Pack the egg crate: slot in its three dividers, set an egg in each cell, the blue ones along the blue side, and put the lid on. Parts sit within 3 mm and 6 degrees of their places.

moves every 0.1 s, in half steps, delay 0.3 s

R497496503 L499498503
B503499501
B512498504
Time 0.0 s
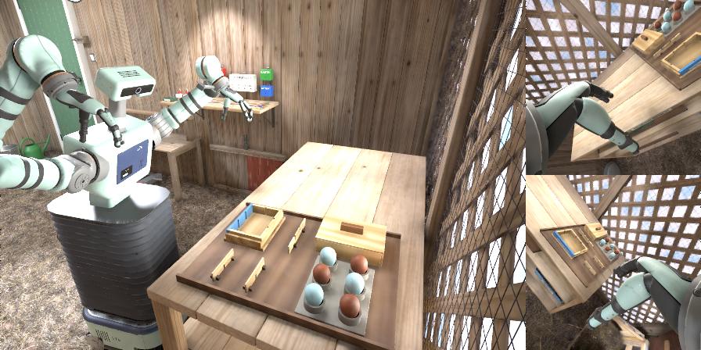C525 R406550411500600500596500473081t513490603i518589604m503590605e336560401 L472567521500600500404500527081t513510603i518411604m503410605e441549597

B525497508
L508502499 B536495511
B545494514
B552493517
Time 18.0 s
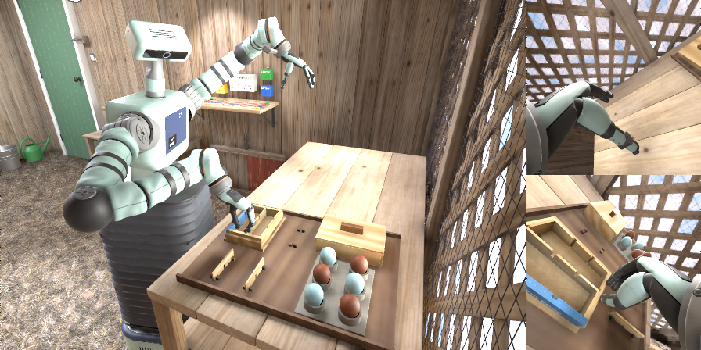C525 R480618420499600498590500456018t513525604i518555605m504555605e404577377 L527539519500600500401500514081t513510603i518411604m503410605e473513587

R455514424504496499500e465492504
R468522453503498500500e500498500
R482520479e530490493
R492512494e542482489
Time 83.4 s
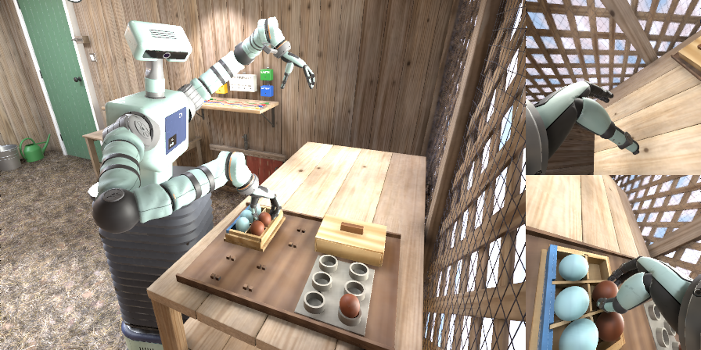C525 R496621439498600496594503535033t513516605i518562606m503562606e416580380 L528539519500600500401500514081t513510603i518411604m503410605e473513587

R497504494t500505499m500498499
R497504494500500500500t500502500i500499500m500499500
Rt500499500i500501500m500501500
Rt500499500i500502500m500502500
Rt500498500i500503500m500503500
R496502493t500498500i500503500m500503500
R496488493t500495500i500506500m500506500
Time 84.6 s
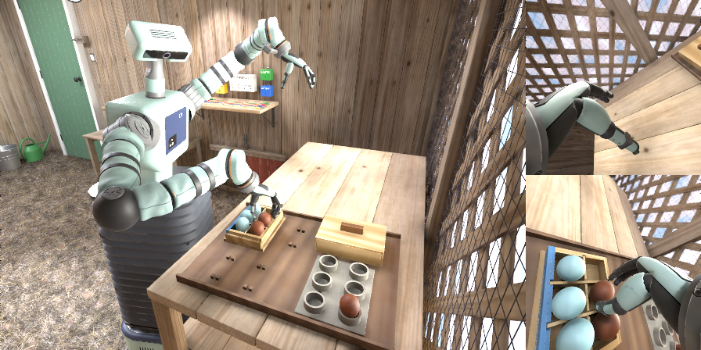C525 R497619439498600495594503535043t513511605i518567606m503567606e417578379 L528539519500600500401500514081t513510603i518411604m503410605e473513587

R554502390501546499500
R554504390500550497500
R554504390500550497500
R554504390500550497500
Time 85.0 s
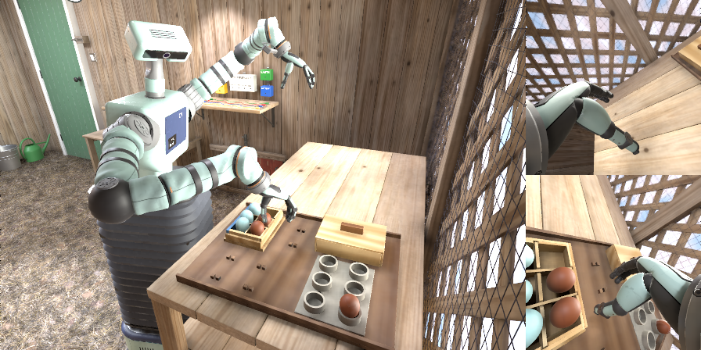C525 R506613421497600496599503516052t513507605i518572606m503572605e416573378 L528539519500600500401500514081t513510603i518411604m503410605e473513587

R555504391499550499500
R555504391497550497500
R554504393497550497500
R553504394497548497500
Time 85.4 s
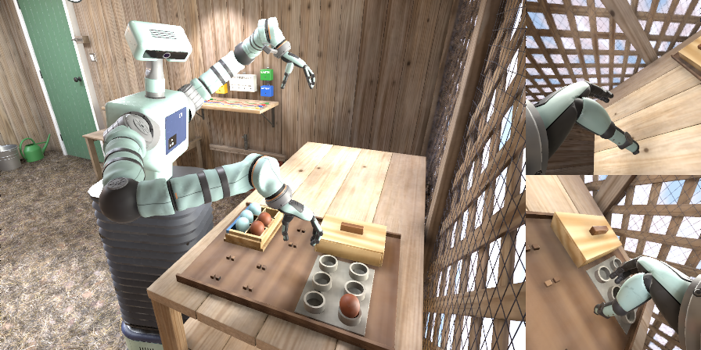C525 R519613398497600499598503480052t513507605i518572606m503572605e422574380 L528539519500600500401500514081t513510603i518411604m503410605e473513587

R547504403497538497500
R538506417499526499500
R521512445499514499500
R507516473
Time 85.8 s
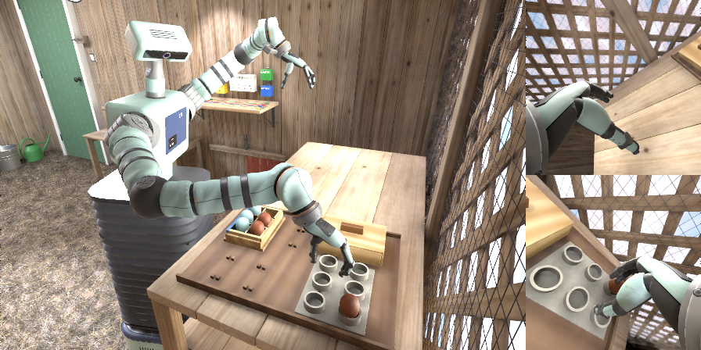C525 R532613374497600500584502446052t513507605i518572606m503572605e435575387 L528539519500600500401500514081t513510603i518411604m503410605e473513587

R497514489
hold
hold
hold
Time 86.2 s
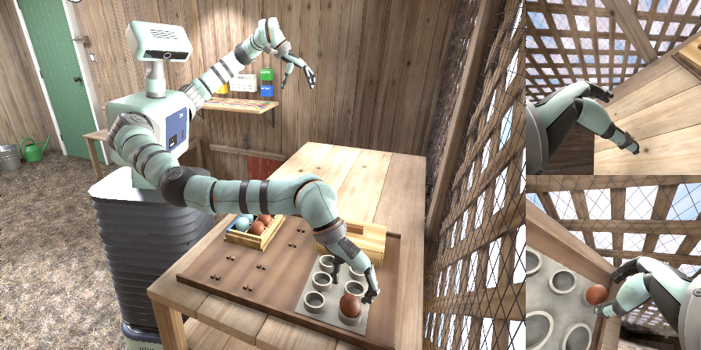C525 R539614361497600500577502436052t513507605i518572606m503572605e446573394 L528540519500600500401500514081t513510603i518411604m503410605e473513587

hold
hold
R491502506
R491502506
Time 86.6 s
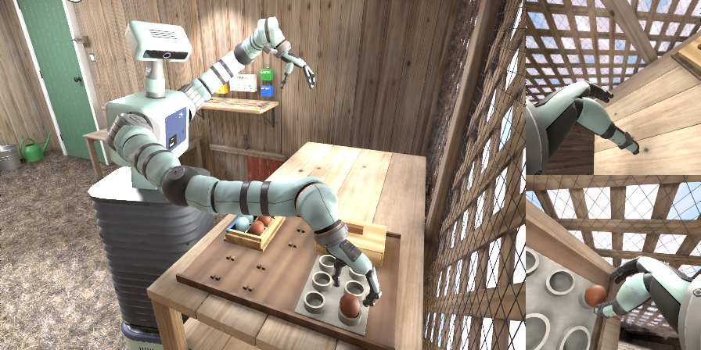C525 R540615361497600499577501436052t513507605i518572606m503572605e447573395 L528539519500600500401500514081t513510603i518411604m503410605e473513587

hold
hold
R492524503501500499500t500504500i500496500m500495500
R490542501504500499500
R490540501t500504500i500496500m500495500
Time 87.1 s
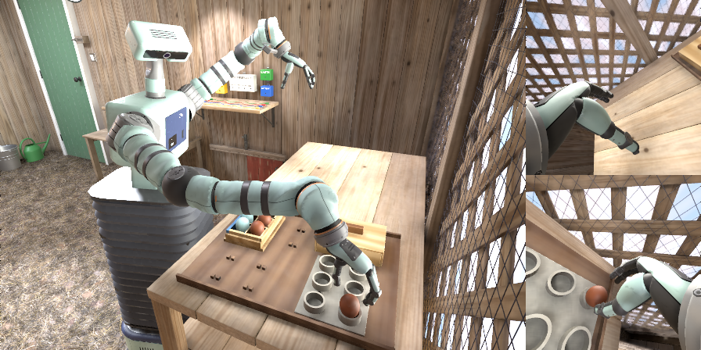C525 R540615361497600499577501436052t513507605i518572606m503572605e447574395 L528539519500600500401500514081t513510603i518411604m503410605e473513587

R489530503t500504500i500495500m500495500
R489518503t500504500i500495500m500495500
Rt500504500i500495500m500494500
Rt500504500i500494500m500494500
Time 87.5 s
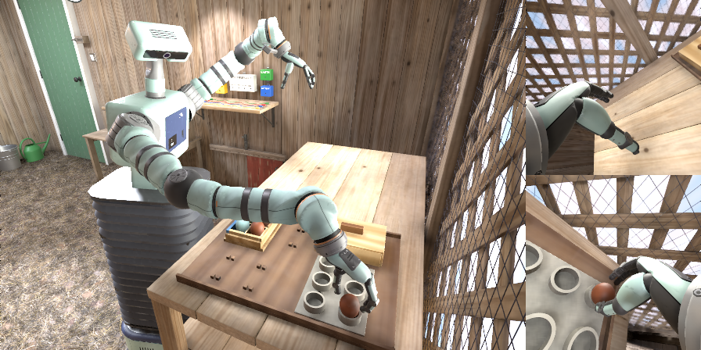C525 R540620361498600500577502436046t513510605i518569606m503568606e448576396 L528539519500600500401500514081t513510603i518411604m503410605e473513587

Rt500504500i500494500m500494500
Rt500500499i500494500m500500499
Rt500503499i500498499m500498499
Rt500508499i499496499m500497499
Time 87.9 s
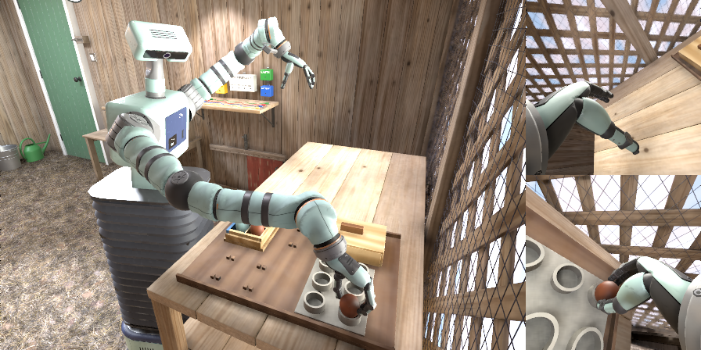C525 R540623361498600500577502436036t513514605i518562606m503562606e448577396 L528539519500600500401500514081t513510603i518411604m503410605e473513587

R489500503t500506499i499498499
R489498503
R489492503
R489480503t500505500
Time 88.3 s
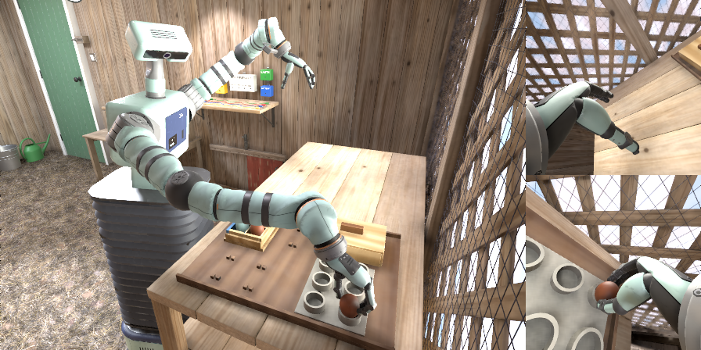C525 R540623361498600500577502436034t513514604i518560605m503561605e448577396 L528540519500600500401500514081t513510603i518411604m503410605e473513587

R487464504
R483446520501496499500
R474438542501488499500
R463458565499478499500t500506499i500497499
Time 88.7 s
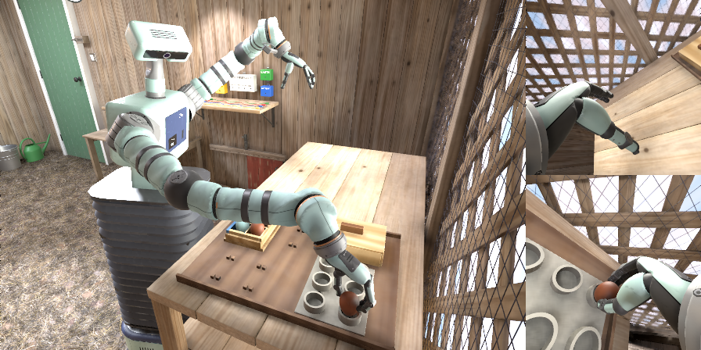C525 R540621361498600500577502436034t513515604i517560605m503561606e447576396 L528539519500600500401500514081t513510603i518411604m503410605e473513587

R455482585500470500500
R452498593501466501500t500507499i500496500
R452502593501464501500i500496500
R452504593503464500500
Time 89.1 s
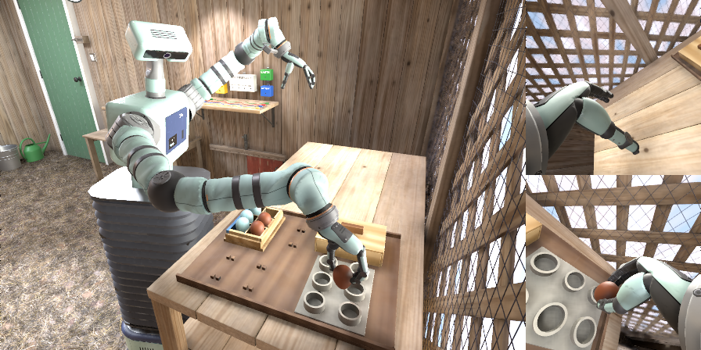C525 R536609370498600499582501443033t513514605i517560605m503561606e439574389 L528539519500600500401500514081t513510603i518411604m503410605e473513587

R453504592503464500500
R453502592501464499500
R450502592501464501500
R450504592501462501500
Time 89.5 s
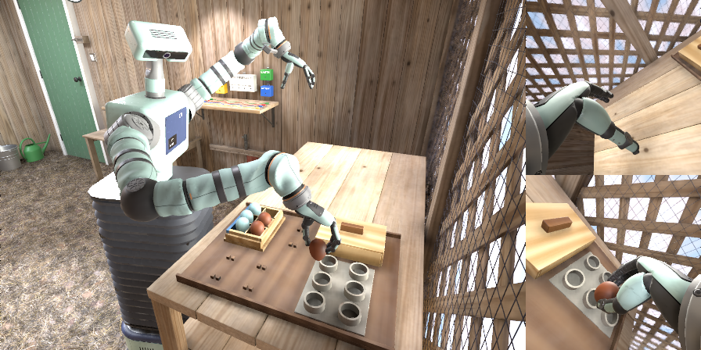C525 R526608391498600498594501467033t513515605i518560606m503561606e428576383 L528539519500600500401500514081t513510603i518411604m503410605e473513587

R452504593503462500500
R453502592503464500500
R452502590503464500500
R453504592503464500500
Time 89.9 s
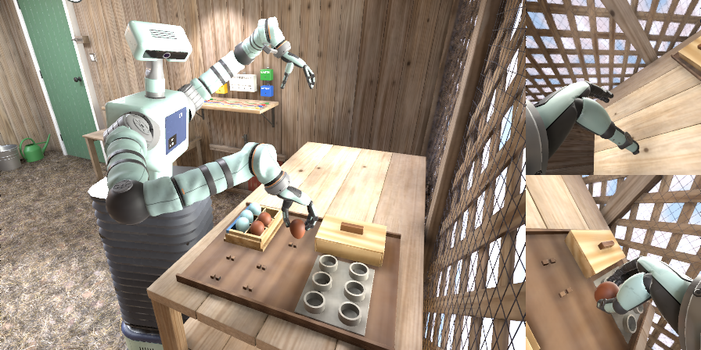C525 R517608412499600496600501494033t513515605i518560606m503561606e422576381 L528539519500600500401500514081t513510603i518411604m503410605e473513587

R453504592500466500500
R456508586500474500500
R460514573503482500500
R473522547
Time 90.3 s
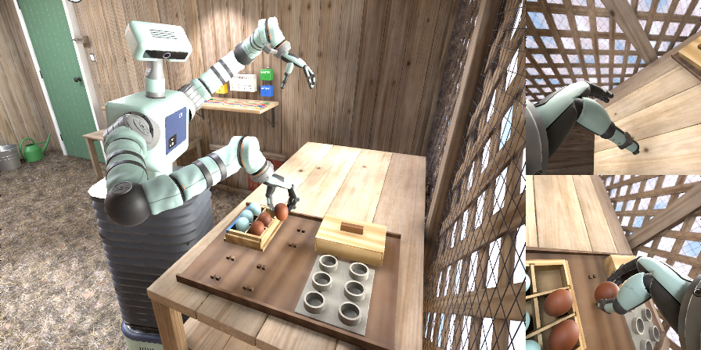C525 R507608433501600496598500521033t513515605i518560606m503561606e422577381 L528539519500600500401500514081t513510603i518411604m503410605e473513587

R487528518
R493520501t500506499i500497499
Rt500505499i500498499
hold
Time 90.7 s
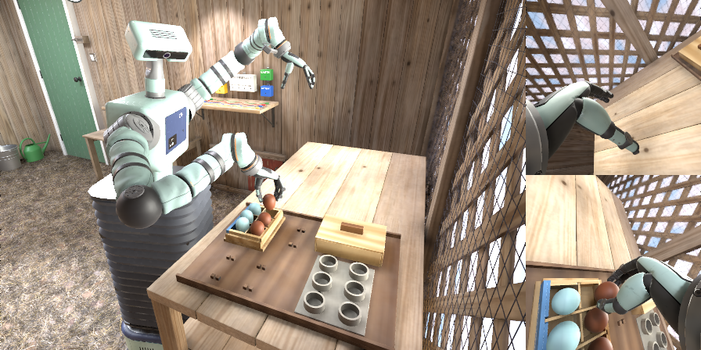C525 R500611449501600496594500535033t513515605i518560606m503561606e426580383 L528539520500600500401500514081t513510603i518411604m503410605e473513587

hold
hold
hold
R497502492
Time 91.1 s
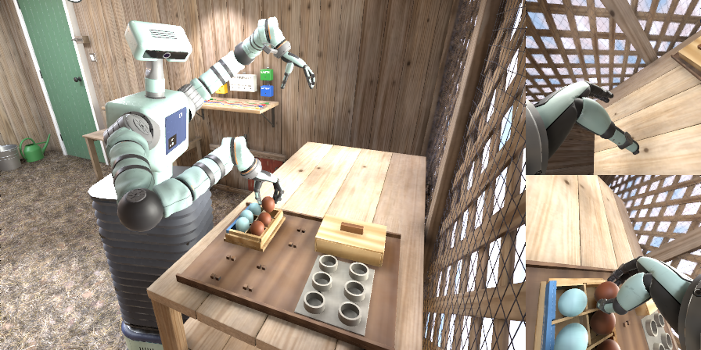C525 R499613450501600496594500535033t513515604i518560605m503561606e426582384 L528539519500600500401500514081t513510603i518411604m503410605e473513587

hold
hold
hold
R494510494501498499500
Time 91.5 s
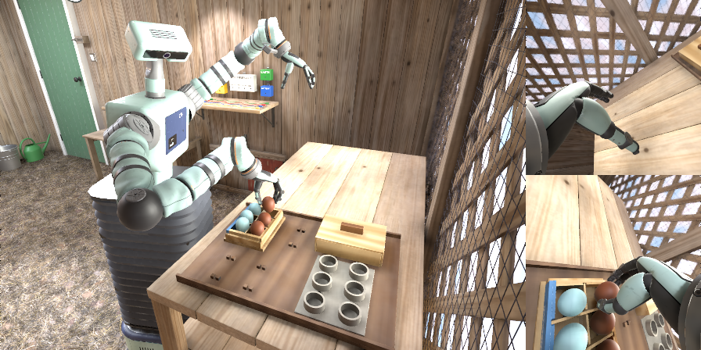C525 R500613450501600496594500535033t513515604i518560605m503561606e426582384 L528539519500600500401500514081t513510603i518411604m503410605e473513587

R494518494
R496526496
R496530496
R496526496
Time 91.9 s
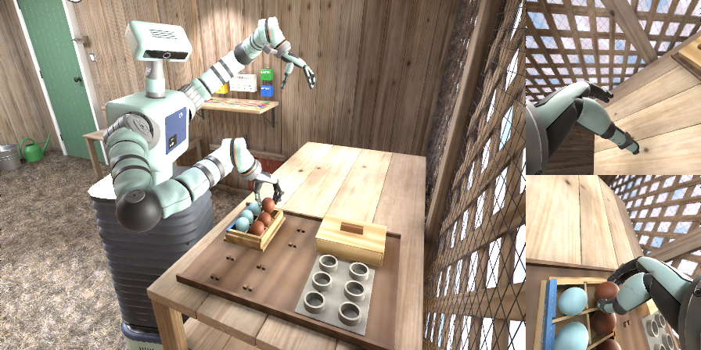C525 R499615450501600497593500536033t513515604i518560605m503561606e425582384 L528539520500600500401500514081t513510603i518411604m503410605e473513587

R497520494
R497512494
hold
hold
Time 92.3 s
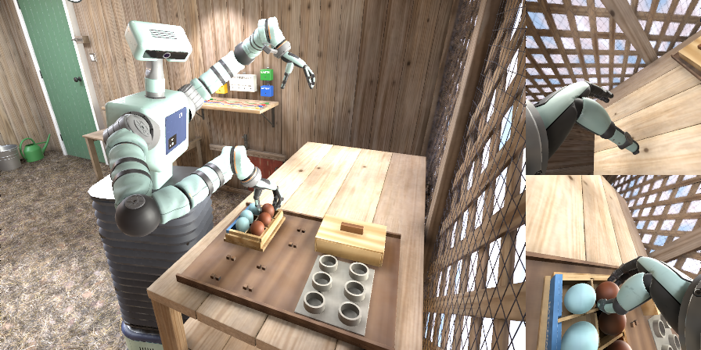C525 R499620450501600497593500536033t513515604i518560605m503561606e424586384 L528539519500600500401500514081t513510603i518411604m503410605e473513587

hold
R497504494t500502500i500499500m500498499
Rt501500500i500499500m500499500
Rt500499500i500501500m500501500
Rt500499500i500502500m500502500
Rt500498500i500503500m500503500
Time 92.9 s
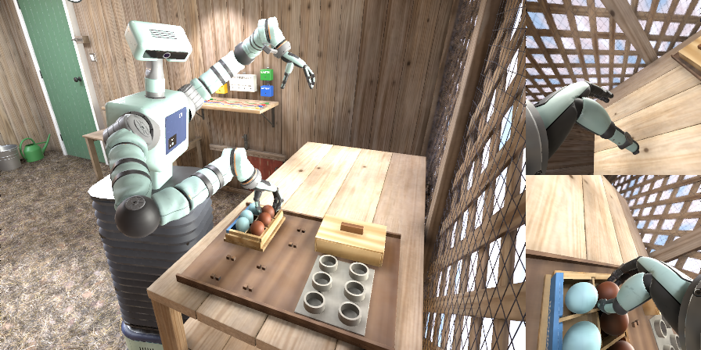C525 R499621450501600497593500536034t513514604i518560605m503561606e424587384 L528539519500600500401500514081t513510603i518411604m503410605e473513587

R499500496t500497500i500503500m500503500
R499486496t500496500i500506500m500507500
R506470492500498500500t500498500m500505500
R533456476497492497500
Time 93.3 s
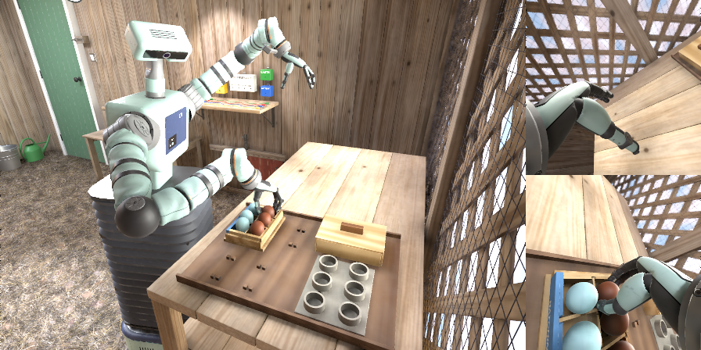C525 R499621450501600497593500536036t513513604i518562605m503562606e424587384 L528539519500600500401500514081t513510603i518411604m503410605e473513587

R561452462493482496500
R582468452489468494500
R595488445486454491500
R601498442486450486500
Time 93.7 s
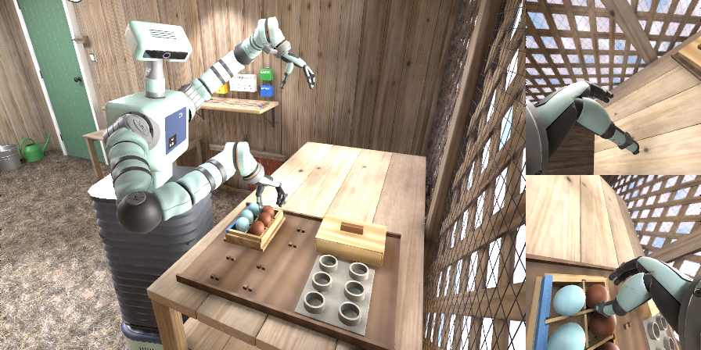C525 R503615448502600496592500538046t513510604i518568605m503569606e426583384 L527539519500600500401500514081t513510603i518411604m503410605e473513587

R598502442486450483500
R598502442486448483500
R595502442487450482500
R588506447489458483500
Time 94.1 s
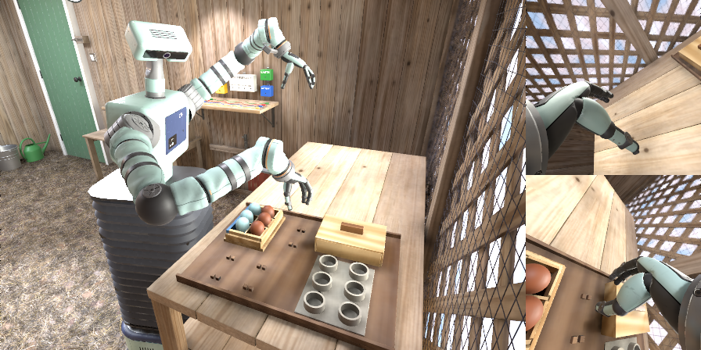C525 R524610437510599488576500565046t513510604i518568605m503569606e435581388 L528540519500600500401500514081t513510603i518411604m503410605e473513587

R574508455492468486500
R550512470496482490500
R524514485499494496500
R504510493
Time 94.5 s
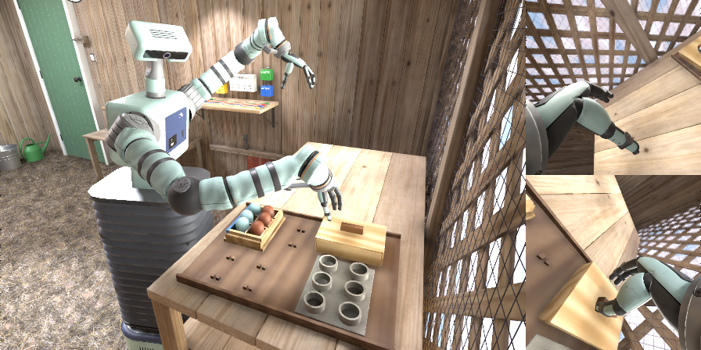C525 R546610425527595486548499588046t513510604i518568605m503569606e450581400 L528539519500600500401500514081t513510603i518411604m503410605e473513587

hold
hold
hold
hold
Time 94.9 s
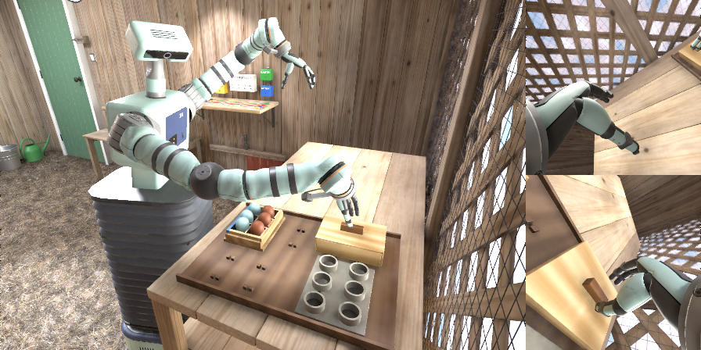C525 R555612420531594487540499592046t513510604i518568605m503569606e458577409 L528540520500600500401500514081t513510603i518411604m503410605e473513587

R489502500500500500500
R489504500t500506500i500495500m501494499
R487510501499500499500
R487516501t500506500i500495500m500494500
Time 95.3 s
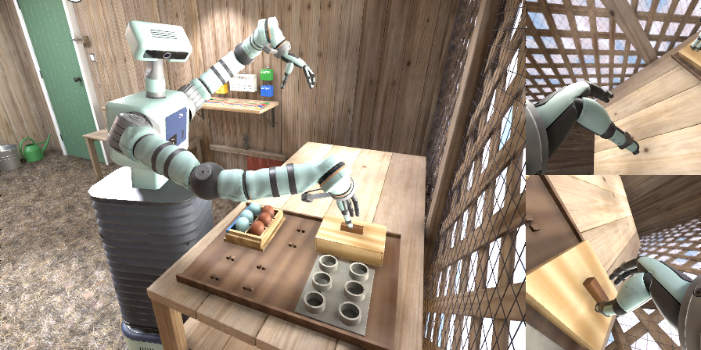C525 R555613420531594487540499591046t513510604i518568605m503569606e458577409 L528539519500600500401500514081t513510603i518411604m503410605e473513587

R487518499t500504500i500495500m500495500
R487518501t500504500i500495500m500495500
R489514503t500504500i500495500m500495500
R490512501t500504500i500496500m500495500
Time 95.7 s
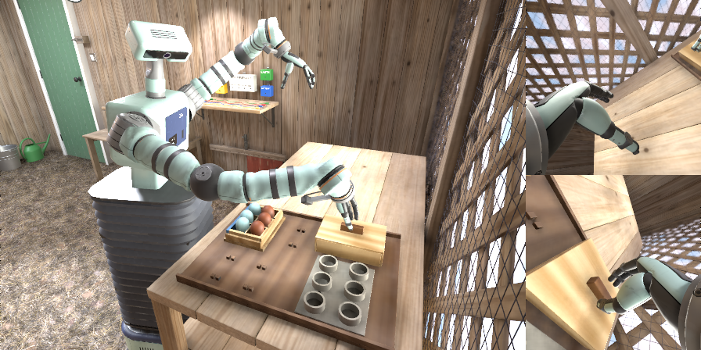C525 R555615420531594486540501592035t513516604i518563605m503563605e458578409 L528539519500600500401500514081t513510603i518411604m503410605e473513587

R489508500t500504500i500496500m500495500
R487506501t500504500i500496500m500495500
Rt499504500i500495500m500495500
R487502501t499504500i500495500m500495500
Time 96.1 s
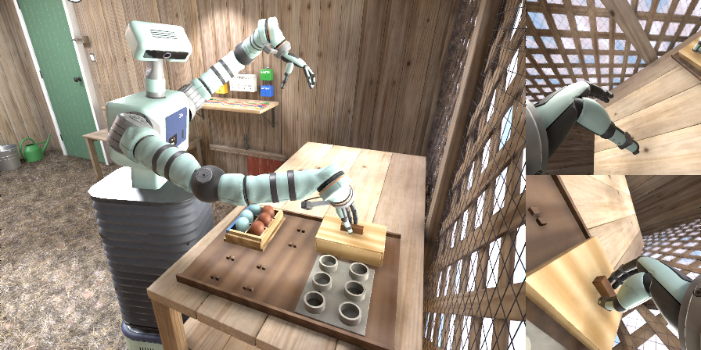C525 R555618420531594486540501592025t513520604i518557605m504557605e458580410 L528539519500600500401500514081t513510603i518411604m503410605e473513587

Rt500504500i500495500m500495500
Rt500505500i500495500m500499500
Rt501500500i500495500
Rt500503499i500499499m500498499
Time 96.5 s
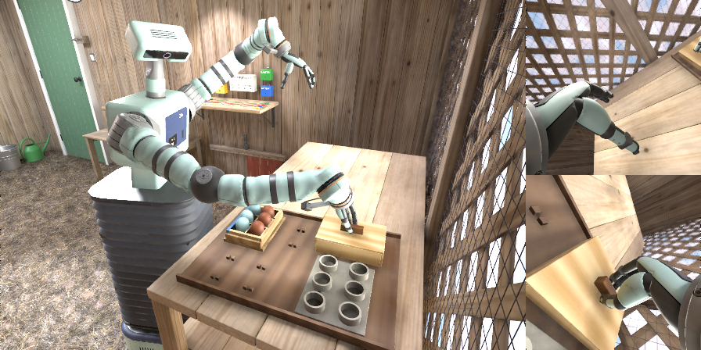C525 R555619420531594486540501592016t513524605i518552605m504552605e458580410 L528539519500600500401500514081t513510603i518411604m503410605e473513587

R489500500t501508498i499497498m500496499
R489498500t501510497i499497498
Rt501509498
R489496500t500508498i500496499
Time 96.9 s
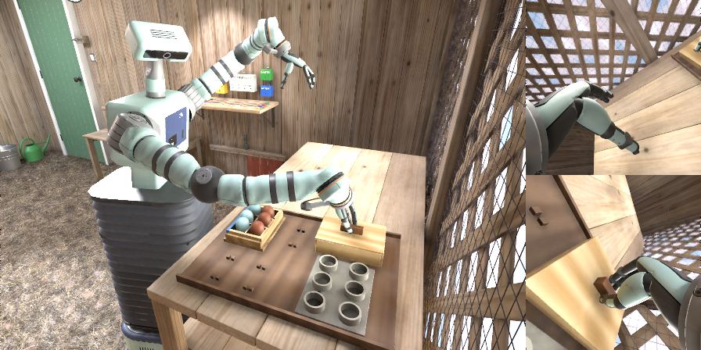C525 R555619420531594486540501592013t513524605i518550605m503550605e458580410 L528539520500600500401500514081t513510603i518411604m503410605e473513587

R487494501t500507498
R487482501i500495499
R487466501501502499500
R483442503501514499500
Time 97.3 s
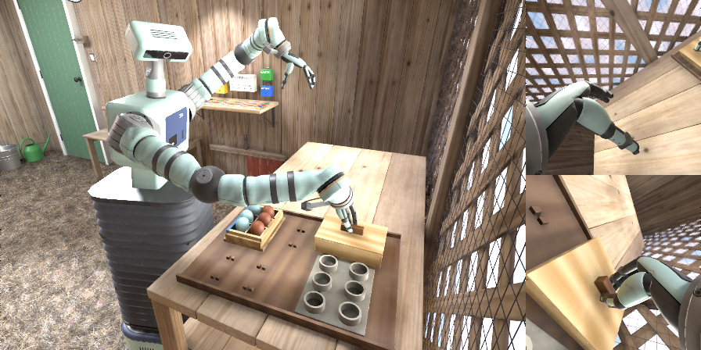C525 R555619420531594486540501592012t513525604i518550605m503550606e458580410 L528540519500600500401500514081t513510603i518411604m503410605e473513587

R472422506500532500500
R452422511500548500500
R432440520501558499500
R421466525501564499500
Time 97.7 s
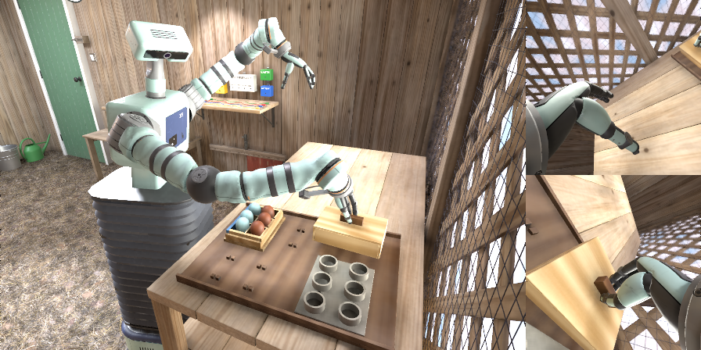C525 R554609421530594483547501588012t513525604i518550605m503550606e456578407 L528540519500600500401500514081t513510603i518411604m503410605e473513587

R414486527503566500500
R411498527503566500500
R411502527503566500500
R412504525501566501500e528494520
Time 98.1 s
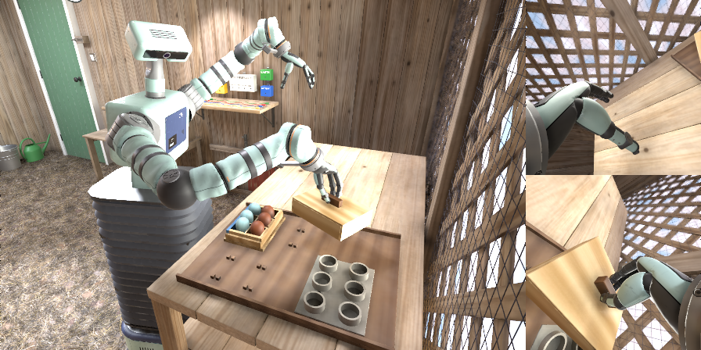C525 R539598426520594471580501560012t513525604i518550605m503550606e444575393 L527539519500600500401500514081t513510603i518411604m503410605e473513587

R411502524501566501500
R411500524501566501500
R409500525500566503500
R412500525499560501500
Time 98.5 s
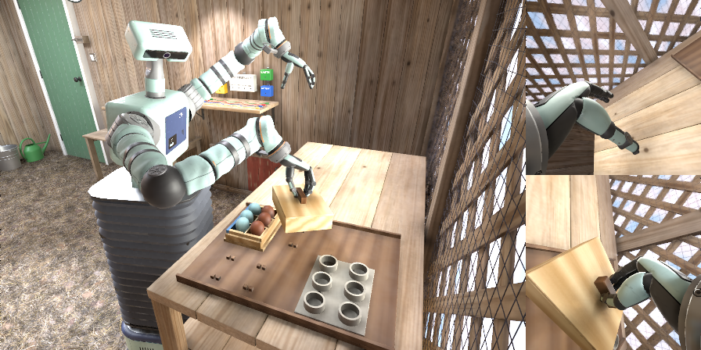C525 R520598432505594466599500515012t513525604i518550605m503550606e439570388 L528539519500600500401500514081t513510603i518411604m503410605e473513587

R412502525499550501500t499507498m500496498
R424506520499534501500
R446508511499518501500
R467510504
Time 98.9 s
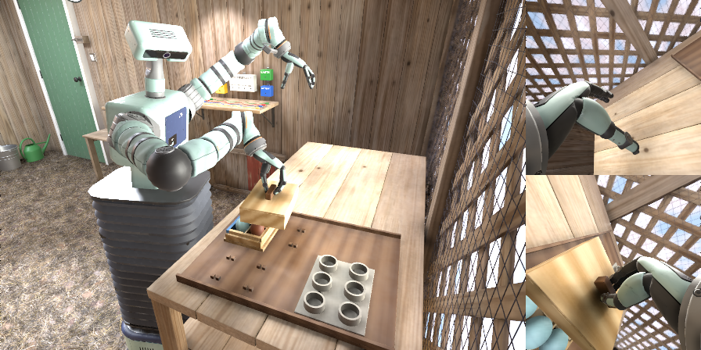C525 R500598439490594467595500469012t513525604i518550605m503550606e442561390 L528539519500600500401500514081t513510603i518411604m503410605e473513587

R486512500
R497510497
hold
R497502497
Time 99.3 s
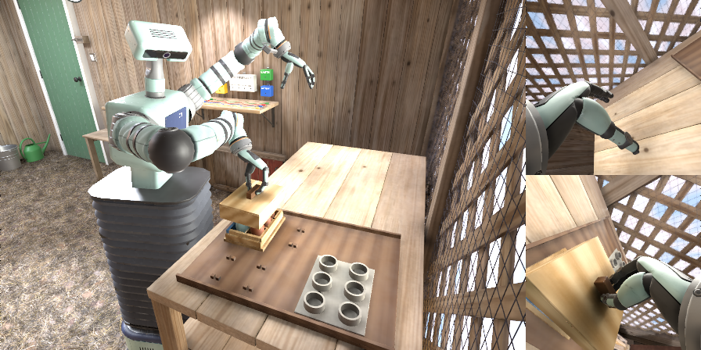C525 R490600441486594468591500458012t512525604i518550605m503549606e444552392 L527539520500600500401500514081t513510603i518411604m503410605e473513587

hold
hold
hold
R499506496500496497500
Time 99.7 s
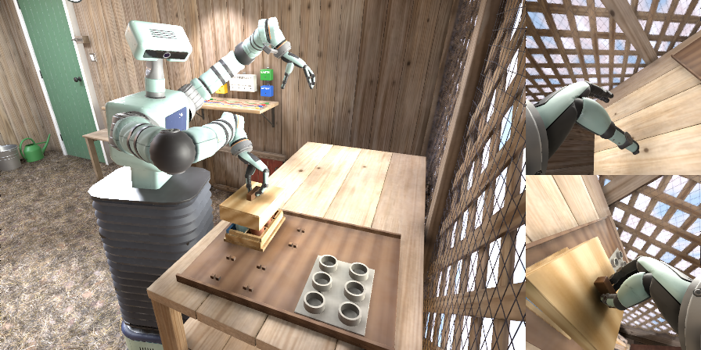C525 R490601441485594468591500458012t512525604i518550605m503549606e444552392 L528540519500600500401500514081t513510603i518411604m503410605e473513587

R500512497499492493500
R500522497500494494500
R497526497e531542526
R497526497
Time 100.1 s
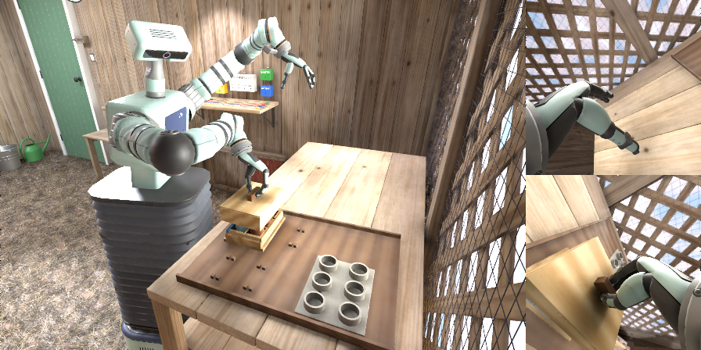C525 R490602441487594468592499460012t512525604i518550605m503549606e444553392 L528539519500600500401500514081t513510603i518411604m503410605e473513587

R497522497
R496514499
R496506499
hold
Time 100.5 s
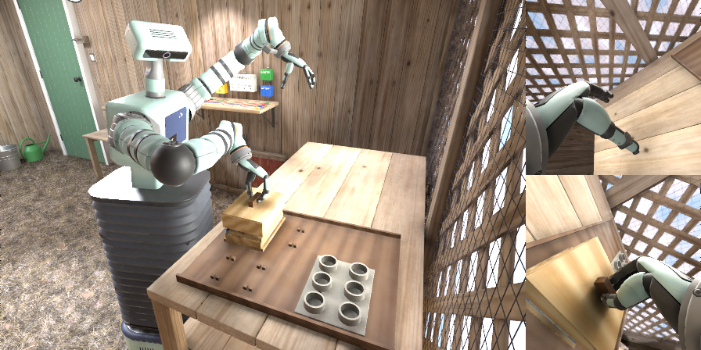C525 R491607441489594467592498462012t512525604i518550605m503549606e444559391 L528539519500600500401500514081t513510603i518411604m503410605e473513587

R496502496
hold
hold
hold
